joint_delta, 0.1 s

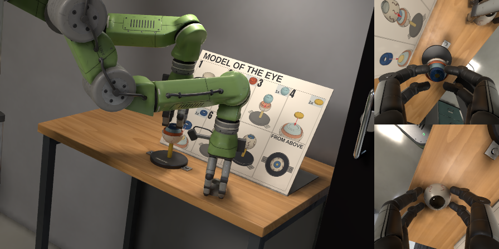R joints 17 -10 27 78 141 117 84, 427 -304 15, 0 0 -100, 76 64 0, 53, tips 19 -35 147, 18 35 147, -18 35 147, -18 -34 147. L joints -41 1 56 38 140 117 -138, 436 -113 105, 0 0 -100, -76 -64 0, 25, tips 19 21 131, 18 -20 132, -18 -20 131, -18 20 132. Torso joints 807. Base. Camera -633 -1250 667, 66 67 -33, 74 -66 14

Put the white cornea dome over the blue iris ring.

R500500500500500499501491t500505500i500494500m500494500r500505500 L504486531504481533487500i500500500m500500499r500500500 B500500500
